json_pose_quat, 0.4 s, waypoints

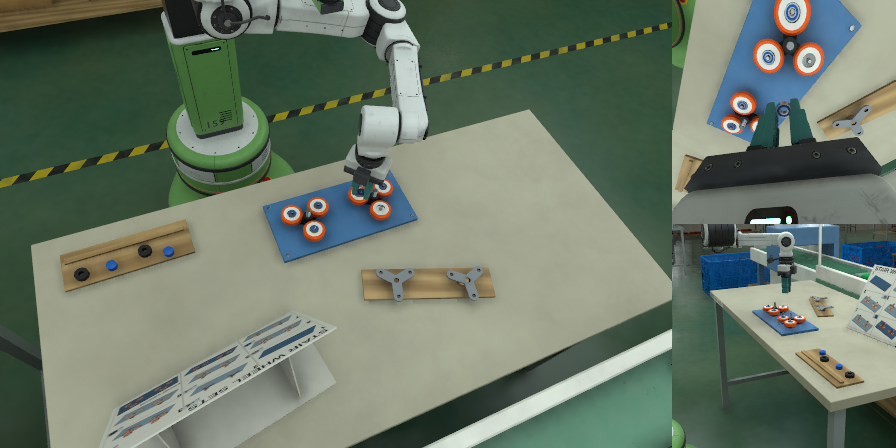R 685 207 139, 0 -1 -100, 72 69 -1, 20. Base. Camera 1234 -175 1041, -45 27 -85, 39 92 8
{"arm": {"position": [0.685, 0.207, 0.139], "rotation": [0.001, -0.392, -0.920, 0.004], "gripper": 0.020}, "base": [0.000, 0.000, 0.000]}

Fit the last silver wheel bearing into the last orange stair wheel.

{"arm": {"position": [0.694, 0.271, 0.106], "rotation": [-0.002, -0.363, -0.932, -0.001], "gripper": 0.000}, "base": [0.000, 0.001, 0.000]}
